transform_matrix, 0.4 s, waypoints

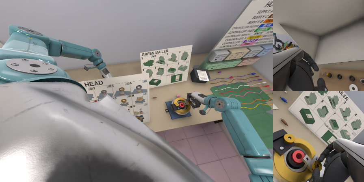R 519 -79 99, 0 -1 -100, 63 77 -1, 9, tips 17 30 106, 18 65 107, 6 44 71. L 282 460 106, 0 0 -100, 4 100 0, 11, tips 17 -28 107, 18 -66 107, 6 -44 74. Base. Head 39 58. Camera 86 43 674, 41 33 -85, 63 -78 0
right matrix: -0.773 0.635 -0.002 0.519 0.635 0.773 -0.011 -0.079 -0.006 -0.009 -1.000 0.099; gripper: 0.009; thumb: 0.017 0.030 0.106; index: 0.018 0.065 0.107; middle: 0.006 0.044 0.071
left matrix: -0.999 0.041 -0.001 0.282 0.041 0.999 -0.004 0.460 0.001 -0.004 -1.000 0.106; gripper: 0.011; thumb: 0.017 -0.028 0.107; index: 0.018 -0.066 0.107; middle: 0.006 -0.044 0.074
base: 0.000 0.000 0.000
head: 0.681 1.017

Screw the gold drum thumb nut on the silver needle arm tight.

right matrix: -0.274 0.962 -0.001 0.518 0.962 0.274 -0.001 -0.079 0.000 -0.001 -1.000 0.100; gripper: 0.000; thumb: 0.018 0.036 0.104; index: 0.019 0.059 0.105; middle: 0.006 0.044 0.069
left matrix: -0.999 0.041 0.000 0.282 0.041 0.999 -0.004 0.460 0.000 -0.004 -1.000 0.106; gripper: 0.012; index: 0.018 -0.066 0.108
